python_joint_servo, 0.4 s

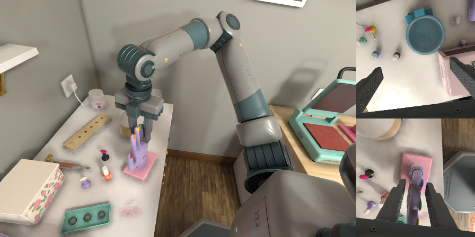R joints 144 45 -124 119 -55 81 157, 472 -245 166, 0 0 -100, -99 13 0, 38. L joints 136 43 -119 76 -60 103 -153, 615 389 269, 0 0 -100, 0 -100 0, 128. Torso joints 455. Base. Camera 326 99 593, 7 -74 -67, -97 -20 12
right.servo_j([2.508, 0.782, -2.166, 2.073, -0.961, 1.413, 2.744])
right.gripper.move(0.038)
left.servo_j([2.380, 0.758, -2.078, 1.324, -1.048, 1.796, -2.664])
left.gripper.move(0.128)
torso.move(0.455)
base.move(0.000, 0.000, 0.000)

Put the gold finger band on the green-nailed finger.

right.servo_j([2.575, 0.758, -2.113, 1.957, -0.865, 1.540, 2.689])
